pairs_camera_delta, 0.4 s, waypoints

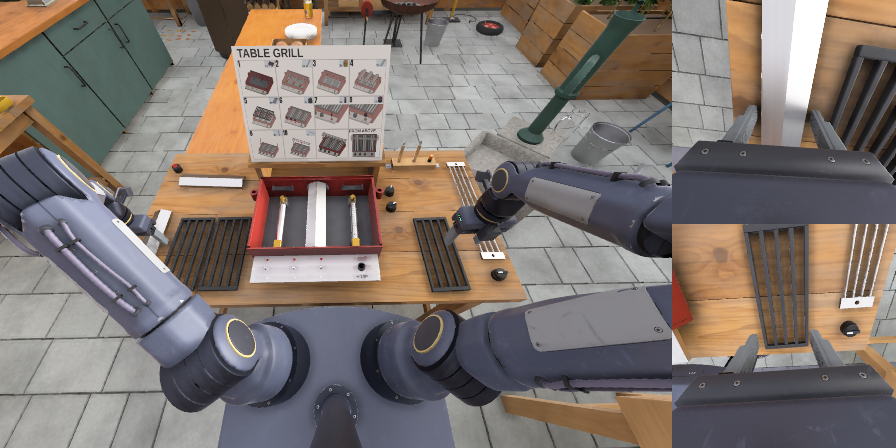R 328 40 611, 0 52 85, 100 -4 3, 68. L -588 56 754, 0 52 85, 100 -5 3, 71. Base. Camera 1504, 0 -53 -85

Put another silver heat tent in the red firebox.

R: position x=+0 y=+0 z=+0 | L: position x=+0 y=-1 z=+0 grip=-40 | base forward=+0 left=+0 turn_left=+0.0
